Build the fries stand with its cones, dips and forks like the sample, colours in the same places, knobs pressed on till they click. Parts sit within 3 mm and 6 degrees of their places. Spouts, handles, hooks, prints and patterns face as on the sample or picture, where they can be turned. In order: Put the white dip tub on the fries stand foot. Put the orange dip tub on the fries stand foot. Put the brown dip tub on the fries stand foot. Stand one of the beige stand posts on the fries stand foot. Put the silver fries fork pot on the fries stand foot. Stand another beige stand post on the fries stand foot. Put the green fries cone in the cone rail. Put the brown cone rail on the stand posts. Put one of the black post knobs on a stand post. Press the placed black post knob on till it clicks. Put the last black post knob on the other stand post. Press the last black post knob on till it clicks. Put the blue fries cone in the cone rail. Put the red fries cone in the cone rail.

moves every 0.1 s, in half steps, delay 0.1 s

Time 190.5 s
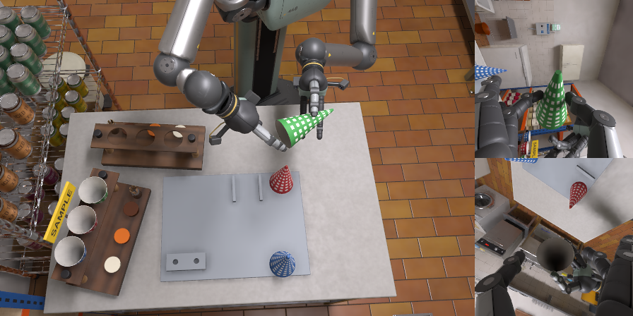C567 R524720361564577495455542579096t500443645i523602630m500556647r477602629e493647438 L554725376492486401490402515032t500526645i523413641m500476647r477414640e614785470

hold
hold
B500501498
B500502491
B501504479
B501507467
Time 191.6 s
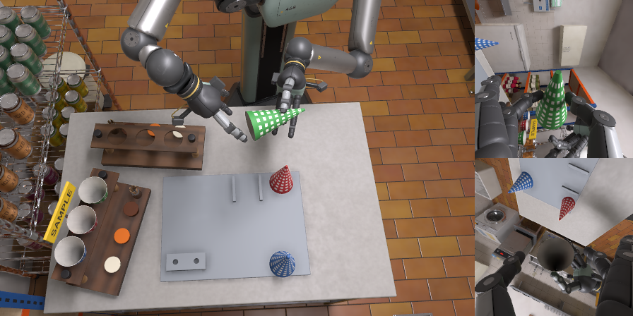C567 R497720370561577482473542587096t500443645i523602630m500556647r477602629e482647454 L529725379471486405493402516032t500526645i523413641m500476647r477414640e607785457

B503516423
B503516421
B503515423
B503514425
B503514429
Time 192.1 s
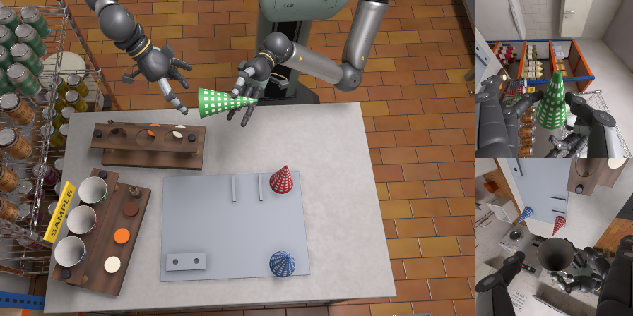C567 R464720392553577465499542591096t500443645i523602630m500556647r477602629e474647477 L498725391445486418498402518032t500526645i523413641m500476647r477414640e594785444

B502513436
B502511445
B502509454
B501507462
B501505474
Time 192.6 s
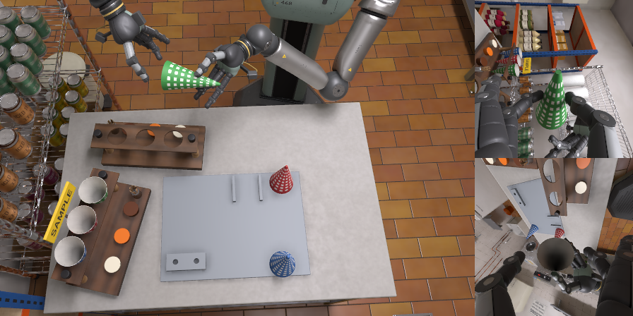C567 R445720414545577454519542589096t500443645i523602630m500556647r477602629e472647493 L478725406429486431502402518032t500526645i523413641m500476647r477414640e584785437

B500503487
hold
hold
hold
hold
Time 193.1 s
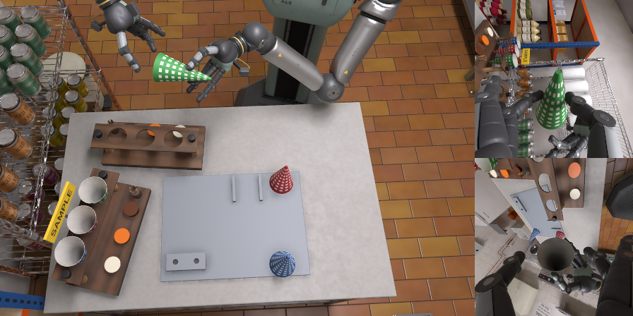C567 R442720418543577453522542588096t500443645i523602630m500556647r477602629e472647495 L475725409426486434503402517032t500526645i523413641m500476647r477414640e583785436

R506500500504500500500
R510500497511502498500
R516502493519502495500
R519506490527502491500
R521508489530502490500
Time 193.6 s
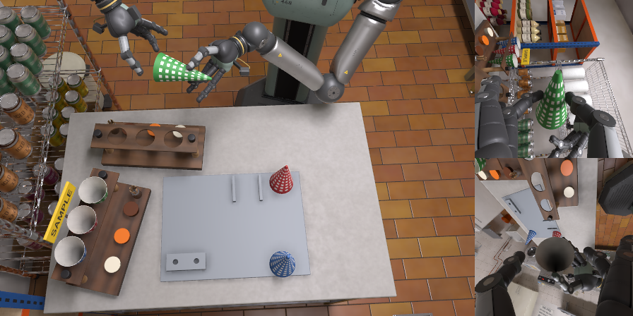C567 R445721417546581464524528593096t500443645i523602630m500556647r477602629e469649493 L475725409426486434503402518032t500526645i523413641m500476647r477414640e583785436

R521508489527502491500
R527508491522502494500
R531508493515502495500e493516469
R533506493507500498500e509508467
R531506493
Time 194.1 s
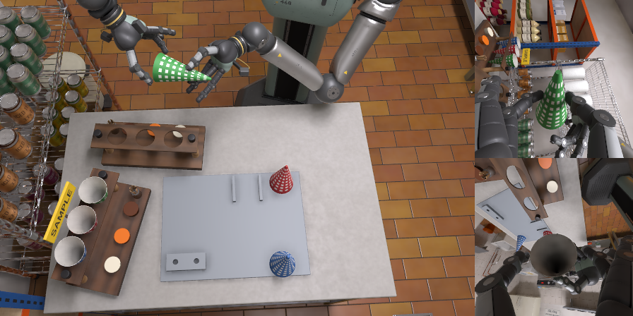C567 R451724414550583478527510596096t500443645i523602630m500556647r477602629e467652487 L475725409426486434503402518032t500526645i523413641m500476647r477414640e583785436

R523504496500500500500
R515502500
R508500501
hold
hold
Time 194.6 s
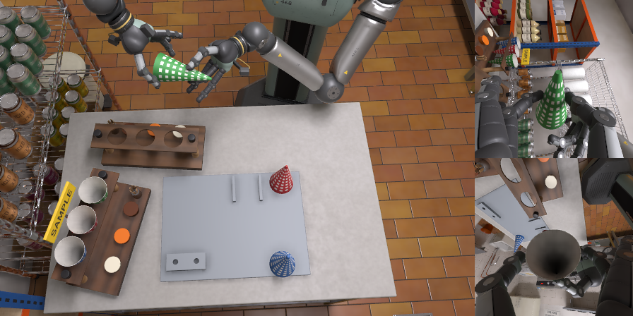C567 R454725413550583478527509596096t500443645i523602630m500556647r477602629e469652486 L474725409426486434503402518032t500526645i523413641m500476647r477414640e583785436

Rt500506500i500501499m500499500
Rt500509500m500495500
Rt500512500m500492500
Rt500509500m500490500
Rm500489500
Rt500504500m500488500
Rt500504500m500489500
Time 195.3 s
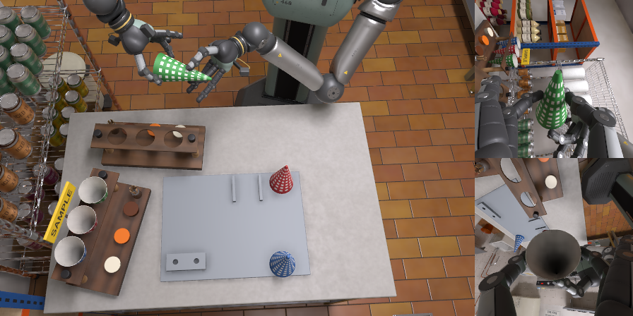C567 R454725413550583478527509596072t500455645i523601631m500544647r477602629e469652486 L475725409426486434503402518032t500526645i523413641m500476647r477414640e583785436

Rt500506500m500500499
Rt500498500i500501499m500497499r500499501
Rt500499500i500498501m500494499r500495505
Ri500496503m500492500r500494505
Rt500504500i500496503m500491500r500494505
